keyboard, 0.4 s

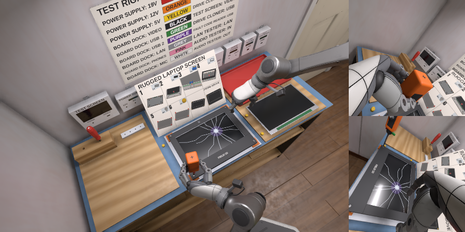R 224 764 498, 12 99 6, -98 13 -18, 46, tips 12 8 133, 17 93 134, 6 47 80, -11 43 71. L -7 722 236, -20 35 91, 97 -2 22, 35, tips 14 -24 134, 25 -75 135, 7 -76 135, -12 -77 131. Base. Camera 1726, -9 85 53, 99 10 0

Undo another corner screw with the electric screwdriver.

L> f9 x15
